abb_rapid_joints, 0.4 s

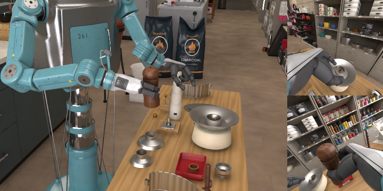R joints 39 30 -34 91 69 -37 49, 584 -80 1081, 7 91 -40, 100 -8 0, 38, tips 15 20 124, 21 72 125, 4 74 125. L joints 39 6 -47 95 -29 -109 133, 560 148 1031, 72 -2 -69, -4 -100 0, 28, tips 15 -17 124, 15 -77 125, 6 -44 74. Torso joints 398. Base. Camera 1328 -832 1490, -67 64 -38, 69 73 2
T_ROB_R: MoveAbsJ [39.4,30.4,-34.3,90.6,68.8,-37.0,49.4], vmax, fine, tool0;
T_ROB_R: g_MoveTo 37.7;
T_ROB_R: Set_thumb [15.1,20.2,124.2];
T_ROB_R: Set_index [20.7,72.0,125.0];
T_ROB_R: Set_middle [4.0,73.7,125.2];
T_ROB_L: MoveAbsJ [39.3,5.8,-46.7,95.1,-29.4,-108.9,132.8], vmax, fine, tool0;
T_ROB_L: g_MoveTo 28.2;
T_ROB_L: Set_thumb [14.9,-16.8,124.2];
T_ROB_L: Set_index [15.1,-76.6,125.3];
T_ROB_L: Set_middle [6.3,-43.6,74.2];
Set_torso [397.9];
Set_base [0.0,0.0,0.0];

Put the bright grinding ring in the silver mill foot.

T_ROB_R: MoveAbsJ [39.6,30.4,-34.3,90.0,69.6,-36.9,48.6], vmax, fine, tool0;
T_ROB_R: g_MoveTo 22.8;
T_ROB_R: Set_thumb [16.3,40.2,119.3];
T_ROB_R: Set_index [20.3,59.8,122.4];
T_ROB_R: Set_middle [3.6,66.4,123.4];
T_ROB_L: MoveAbsJ [39.5,5.4,-46.8,94.4,-29.4,-108.8,132.8], vmax, fine, tool0;
T_ROB_L: g_MoveTo 28.3;
T_ROB_L: Set_thumb [15.0,-16.7,124.2];
T_ROB_L: Set_middle [6.3,-43.6,73.6];
Set_base [-45.4,45.4,-0.7];
